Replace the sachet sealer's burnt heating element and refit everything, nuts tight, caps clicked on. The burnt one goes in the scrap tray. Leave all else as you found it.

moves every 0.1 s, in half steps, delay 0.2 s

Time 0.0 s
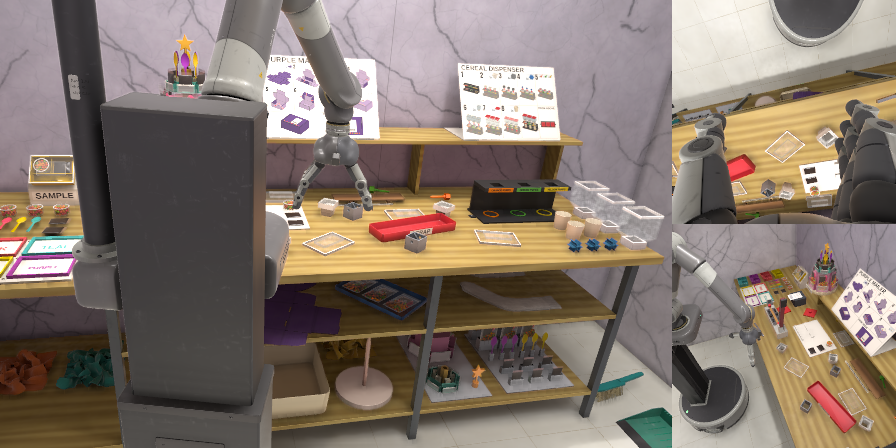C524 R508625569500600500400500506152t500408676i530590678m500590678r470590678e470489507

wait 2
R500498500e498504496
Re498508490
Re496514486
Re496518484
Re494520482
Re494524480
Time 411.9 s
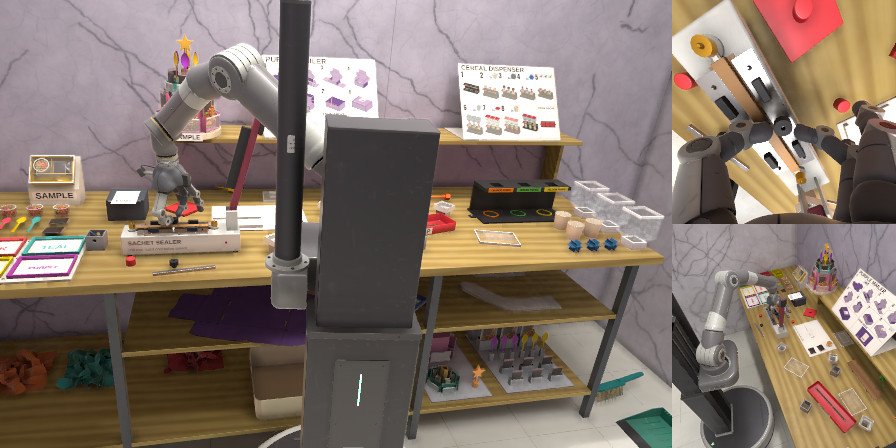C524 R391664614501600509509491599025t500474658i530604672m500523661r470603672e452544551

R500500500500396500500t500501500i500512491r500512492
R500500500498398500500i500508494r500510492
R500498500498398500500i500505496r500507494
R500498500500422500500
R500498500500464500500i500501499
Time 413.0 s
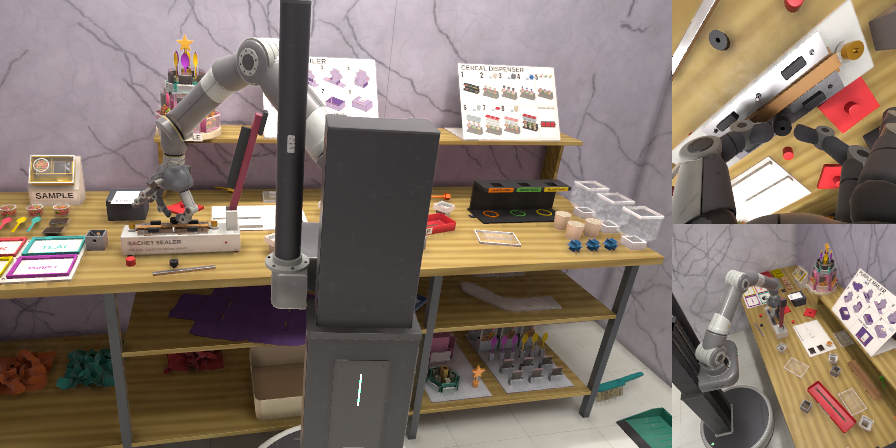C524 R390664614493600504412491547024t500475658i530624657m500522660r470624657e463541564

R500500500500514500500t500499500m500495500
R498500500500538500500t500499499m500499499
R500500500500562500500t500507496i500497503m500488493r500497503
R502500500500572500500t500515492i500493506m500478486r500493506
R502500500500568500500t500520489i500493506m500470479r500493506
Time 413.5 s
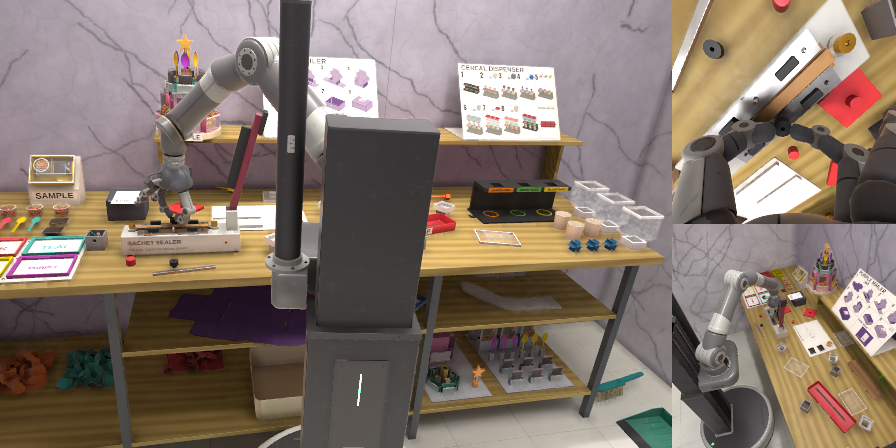C524 R390664614493600505421491561017t500477658i530624657m500518661r470624657e462540562

R504500502500542500500t500519488i500492506r500492506
Rt500520488i500492506m500468478r500492506
Ri500492506r500492506
Ri500492505r500492505
R502502502500506500500i500492505r500492505
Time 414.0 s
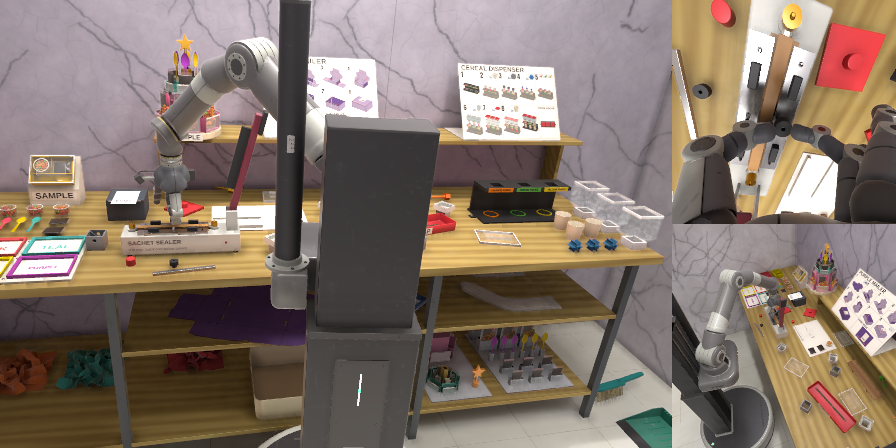C524 R390664614496600508457491590017t500478658i530613666m500518661r470613666e458541557

R504502502500538500500i500493504m500468477r500493504
R504502502500570498500i500493504r500493504
R504502500500584498500
R504502500502586500500i500495502r500495502e470516464
R506502501502586500500
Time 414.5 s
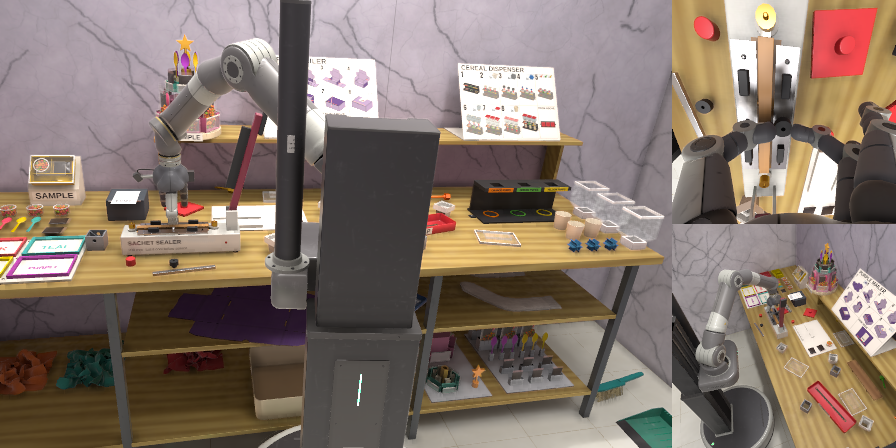C524 R390664614499600508484492598017t500478658i530603673m500518661r470603673e455543554

R506502499500582500500i500496501r500497501
R506502499500552500500i500496502r500497501
R502502500
R500502500
hold
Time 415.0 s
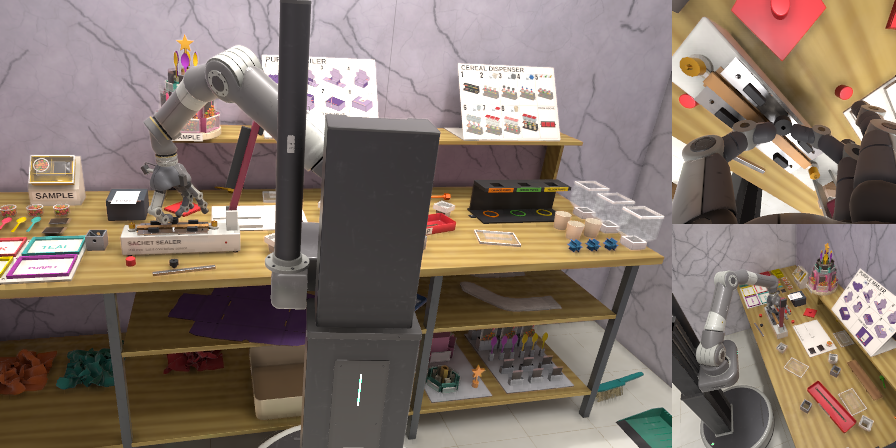C524 R391664614504600507552492585017t500478658i530596676m500518661r470596675e449547548

R500502500500506500500
R500502500500536500500
R500502500500562498500
R498500500500544498500
R500500500500516500500
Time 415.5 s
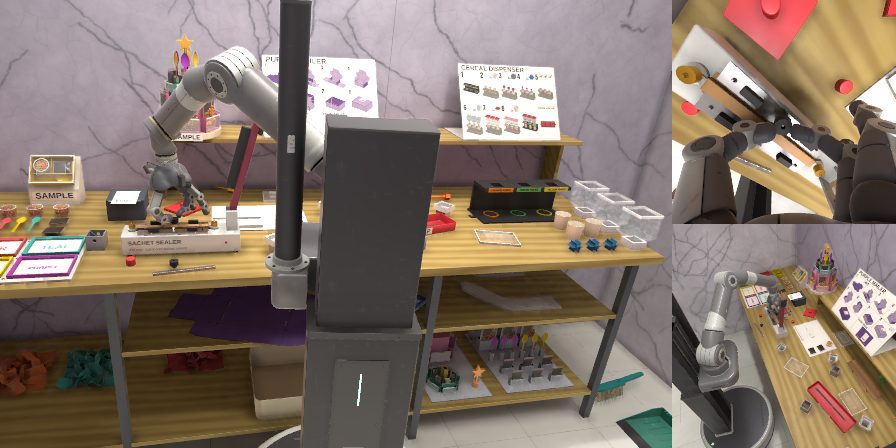C524 R391664614506600506568492573015t500478658i530594677m500517661r470595676e446549547

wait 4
R502500502
hold
hold
Rt500510494m500483490
Rt500500499m500499500
